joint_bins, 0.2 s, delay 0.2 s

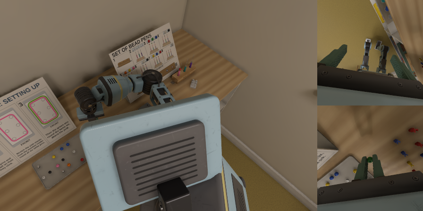R joints 101 68 -60 108 -96 100 -74, 484 -394 846, 1 0 -100, -94 -35 -1, 14. L joints 152 38 -78 124 126 -100 92, 340 135 1044, 0 0 -100, 0 -100 0, 110. Torso joints 308. Base. Camera 217 66 1741, -4 -55 -83, -100 -5 8

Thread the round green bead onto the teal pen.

122 158 132 137 141 121 119 0 128 128 128 128 128 128 128 255 128 128 128 128
